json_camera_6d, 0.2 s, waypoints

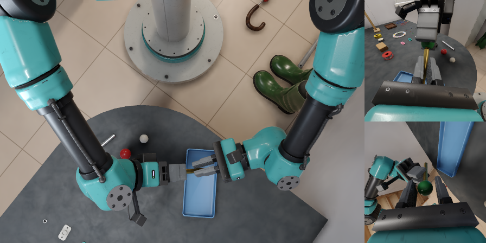R -17 124 791, 83 3 56, -55 17 82, 42. L 41 118 815, -95 29 12, -23 -90 36, 11. Camera 1759, 0 -10 -100
{"right": {"position": [-0.017, 0.124, 0.791], "rotation": [0.069, 0.986, -0.154, -0.554, 0.166, 0.816], "gripper": 0.042}, "left": {"position": [0.041, 0.118, 0.815], "rotation": [-0.216, -0.317, -0.923, -0.229, -0.903, 0.363], "gripper": 0.011}}

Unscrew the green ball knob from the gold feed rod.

{"right": {"position": [-0.017, 0.124, 0.791], "rotation": [-0.009, 0.999, -0.041, -0.555, 0.029, 0.831], "gripper": 0.042}, "left": {"position": [0.042, 0.118, 0.815], "rotation": [-0.216, -0.317, -0.924, -0.230, -0.903, 0.364], "gripper": 0.000}}
